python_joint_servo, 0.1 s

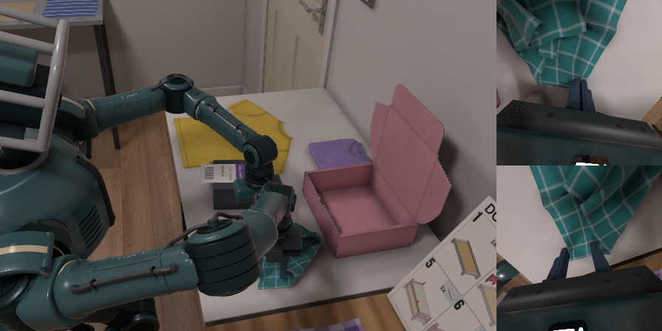R joints 114 18 -126 92 -65 64 -16, 477 -83 25, 0 -2 -100, 97 -23 0, 40. L joints 89 26 -94 89 90 -86 -27, 490 90 13, 0 -1 -100, -100 0 0, 2. Torso joints 252. Base. Camera 249 -710 830, 20 76 -61, 97 -23 3
right.servo_j([1.995, 0.309, -2.202, 1.602, -1.141, 1.120, -0.276])
right.gripper.move(0.040)
left.servo_j([1.558, 0.461, -1.633, 1.558, 1.563, -1.497, -0.473])
left.gripper.move(0.002)
torso.move(0.252)
base.move(0.000, 0.000, 0.000)

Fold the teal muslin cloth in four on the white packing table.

right.servo_j([1.991, 0.307, -2.200, 1.591, -1.139, 1.124, -0.284])
left.servo_j([1.555, 0.460, -1.635, 1.556, 1.562, -1.494, -0.474])
left.gripper.move(0.000)
